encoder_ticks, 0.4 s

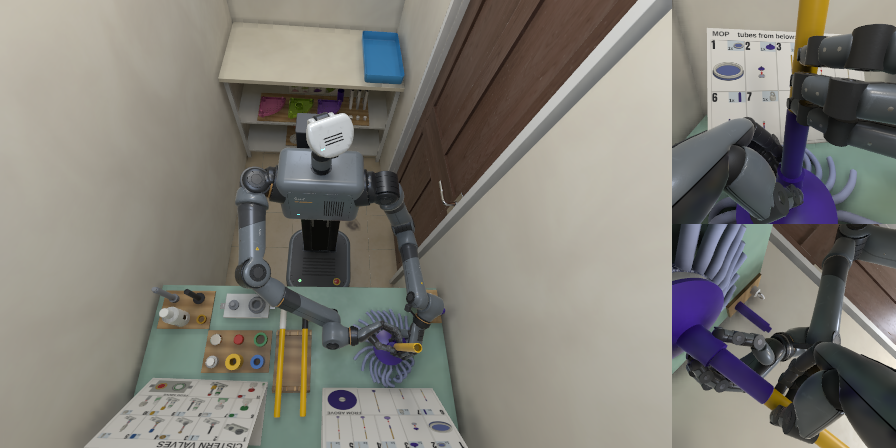R joints 79 15 -105 71 60 42 -64, 557 279 1001, 57 82 4, -82 56 6, 15, tips 16 30 123, 25 61 124, 6 61 124, -14 60 121. L joints -4 27 7 110 54 -58 19, 558 300 893, 17 -61 -78, -98 -16 -10, 24, tips 20 -23 123, 25 -65 126, 6 -63 125, -13 -54 120. Torso joints 683. Base. Camera 616 6 2051, -44 5 -90, -1 100 6
2945,2221,848,2856,2727,2529,1317,15,16,30,123,25,61,124,6,61,124,-14,60,121,2008,2354,2128,3298,2664,1394,2266,24,20,-23,123,25,-65,126,6,-63,125,-13,-54,120,683,0,0,2048

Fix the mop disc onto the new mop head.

2796,2252,1071,3001,2904,2272,976,0,25,80,91,22,31,108,6,45,116,-13,52,118,2010,2349,2124,3274,2670,1396,2258,9,25,-76,93,22,-29,107,6,-43,116,-13,-55,121,682,0,0,2048
